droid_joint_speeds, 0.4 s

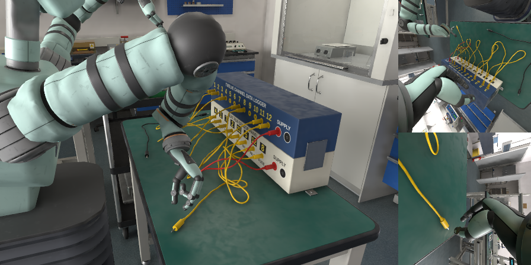R joints 124 47 -119 126 -118 116 -80, 358 -216 61, -45 -27 -85, 54 -84 -2, 9, tips 13 24 104, 13 54 105, 5 37 63. L joints 149 103 -97 102 -90 99 74, 464 350 402, 64 28 -71, 0 93 37, 8, tips 13 -25 105, 13 -54 105, 5 -36 63. Torso joints 177. Base. Camera 218 -733 458, 31 87 -39, 94 -34 -1

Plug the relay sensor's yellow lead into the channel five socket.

[-0.01, -0.02, -0.02, 0.05, -0.07, -0.05, 0.00, 0.89, 0.000, 0.000, 0.000, 0.000, 0.000, 0.000, 0.000, 0.000, 0.000, 0.00, 0.00, 0.00, 0.00, 0.00, 0.00, 0.00, 0.89, 0.000, 0.000, 0.000, 0.000, 0.000, 0.000, 0.000, 0.000, 0.000, 0.000, 0.000, 0.000, 0.000]
